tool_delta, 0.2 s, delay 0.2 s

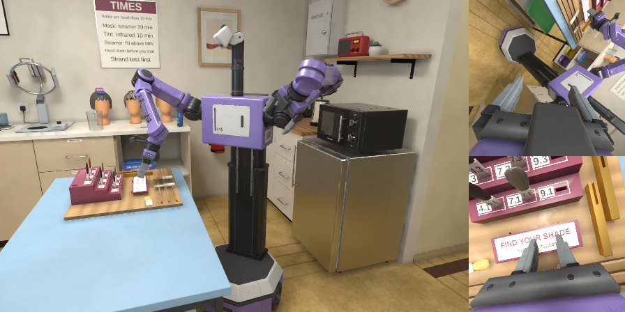R -420 451 1279, -40 91 -9, -26 -1 97, 37. L 146 160 1018, -36 72 59, -57 -68 47, 94. Base. Camera 516, 0 27 96, 100 -1 0

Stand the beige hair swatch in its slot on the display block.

R430521459502437496500 L500500500
